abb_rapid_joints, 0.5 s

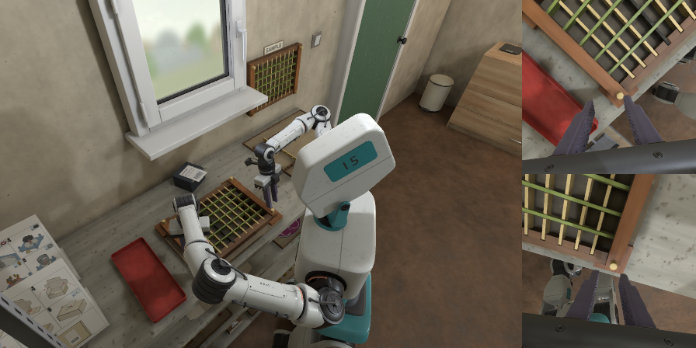R joints 132 63 -123 128 -61 85 79, 296 -243 133, -18 8 -98, -36 -93 -1, 35. L joints 119 16 -117 80 -59 79 -13, 507 81 153, 0 1 -100, -92 -39 0, 50. Torso joints 316. Base. Camera 136 623 1147, 17 -70 -69, -96 -26 2
T_ROB_R: MoveAbsJ [132.1,62.8,-123.4,128.3,-61.2,84.7,78.7], vmax, fine, tool0;
T_ROB_R: g_MoveTo 34.5;
T_ROB_L: MoveAbsJ [119.0,15.9,-117.0,79.6,-58.9,79.5,-12.9], vmax, fine, tool0;
T_ROB_L: g_MoveTo 50.0;
Set_torso [316.0];
Set_base [0.0,0.0,0.0];

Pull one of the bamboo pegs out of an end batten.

T_ROB_R: MoveAbsJ [129.0,66.8,-121.8,131.5,-66.1,84.1,88.5], vmax, fine, tool0;
T_ROB_L: MoveAbsJ [115.1,5.5,-119.1,62.2,-55.6,80.5,2.1], vmax, fine, tool0;
Set_base [-0.2,0.1,0.0];
